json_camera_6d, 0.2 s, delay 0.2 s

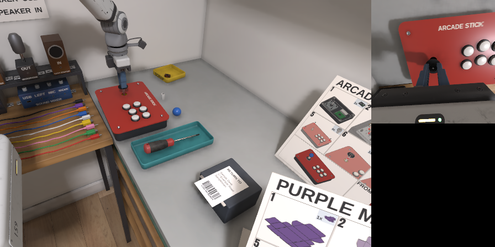R -242 -155 887, -5 77 64, 48 58 -66, 17. Base. Camera 554, 6 -77 -63
{"arm": {"position": [-0.242, -0.155, 0.887], "rotation": [0.877, -0.269, 0.398, 0.477, 0.582, -0.659], "gripper": 0.017}, "base": [0.000, 0.000, 0.000]}

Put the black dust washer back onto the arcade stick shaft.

{"arm": {"position": [-0.242, -0.150, 0.891], "rotation": [0.877, -0.268, 0.399, 0.478, 0.581, -0.659], "gripper": 0.000}, "base": [0.000, 0.000, 0.000]}
